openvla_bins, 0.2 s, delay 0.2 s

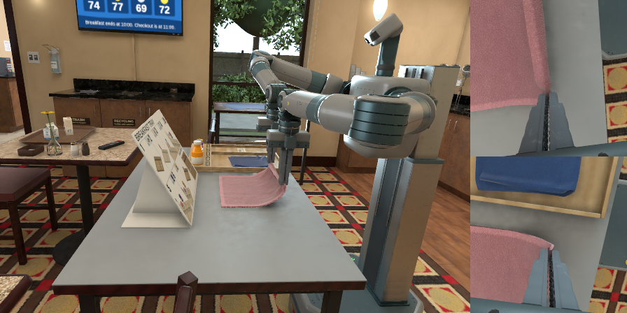R 142 11 1201, -5 95 30, 100 3 8, 4. L 159 79 986, -5 95 30, 100 2 8, 4. Base. Camera 448, 5 -95 -30

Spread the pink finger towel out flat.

138 144 134 128 128 128 0 137 144 134 128 128 128 0 128 128 128
